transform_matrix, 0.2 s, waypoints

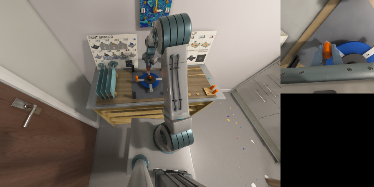R 590 112 89, -1 1 -100, -57 -82 0, 19. Base. Camera -9 154 660, 51 3 -86, 5 -100 0
matrix: 0.821 -0.571 -0.009 0.590 -0.571 -0.821 0.007 0.112 -0.011 -0.001 -1.000 0.089; gripper: 0.019
base: 0.000 0.000 0.000

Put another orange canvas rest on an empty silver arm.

matrix: 0.821 -0.571 -0.008 0.590 -0.571 -0.821 0.008 0.112 -0.011 -0.002 -1.000 0.089; gripper: 0.035
